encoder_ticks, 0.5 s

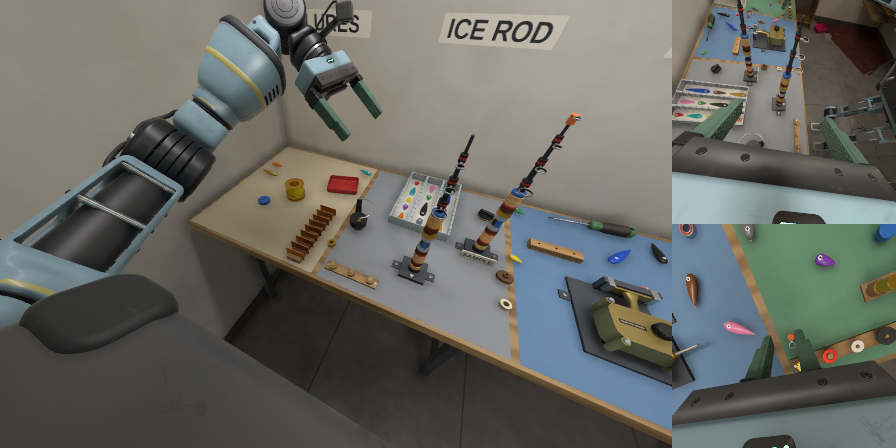R joints 100 68 -73 46 90 -65 -14, 554 -710 61, 33 -6 -94, -17 -99 1, 30. L joints 114 30 -45 59 112 -103 -61, 612 183 338, -12 -77 -63, -99 16 -1, 109. Torso joints 364. Base. Head 26 46. Camera 202 35 506, 63 30 -72, 44 -90 0
3189,2826,1218,2576,3073,1311,1885,30,3341,2390,1541,2717,3319,877,1359,109,364,0,0,2048,2343,2570

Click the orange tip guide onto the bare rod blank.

3150,2849,1233,2598,3109,1361,1835,30,3341,2389,1541,2716,3319,877,1359,109,364,0,0,2048,2343,2569
